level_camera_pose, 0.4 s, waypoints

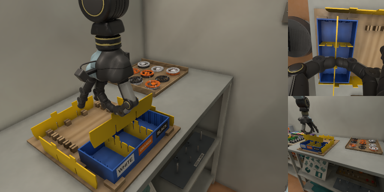R -97 309 474, -4 100 -3, -80 -1 60, 0, tips 0 -12 158, 30 108 170, 0 7 160, -30 107 170. Base. Camera 1339, -3 49 87, 100 5 0
R476577369496600497420499560000t500500500i500500500m500500500r500500500 B500500500

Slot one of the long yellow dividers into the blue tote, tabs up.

R478582367497600496420500560000t500513492i500496502m500480487r500497501
